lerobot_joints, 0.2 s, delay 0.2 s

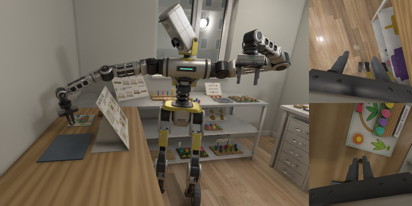R joints 64 73 -106 29 -64 76 -98, 250 -706 43, -22 6 -97, -74 64 21, 12. L joints 133 74 -97 129 -73 96 -134, 346 269 384, 34 -6 -94, -17 -98 0, 60. Torso joints 415. Base. Camera 1161 -46 495, -95 -13 -29, -15 99 4
{"right_j1.pos": 64.4, "right_j2.pos": 73.4, "right_j3.pos": -106.4, "right_j4.pos": 29.4, "right_j5.pos": -63.9, "right_j6.pos": 75.6, "right_j7.pos": -97.7, "right_grip.pos": 11, "left_j1.pos": 133.2, "left_j2.pos": 74.5, "left_j3.pos": -96.7, "left_j4.pos": 128.8, "left_j5.pos": -73.1, "left_j6.pos": 95.5, "left_j7.pos": -134.0, "left_grip.pos": 54, "t1.pos": 415.3, "forward.pos": 0.0, "left.pos": 0.0, "turn_left.pos": 0.0}

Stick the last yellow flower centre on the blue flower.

{"right_j1.pos": 52.2, "right_j2.pos": 81.9, "right_j3.pos": -103.9, "right_j4.pos": 29.4, "right_j5.pos": -53.6, "right_j6.pos": 68.1, "right_j7.pos": -109.0, "right_grip.pos": 8, "left_j1.pos": 133.2, "left_j2.pos": 74.5, "left_j3.pos": -96.7, "left_j4.pos": 128.8, "left_j5.pos": -73.1, "left_j6.pos": 95.6, "left_j7.pos": -134.0, "left_grip.pos": 54, "t1.pos": 415.3, "forward.pos": 0.0, "left.pos": 0.0, "turn_left.pos": 0.0}
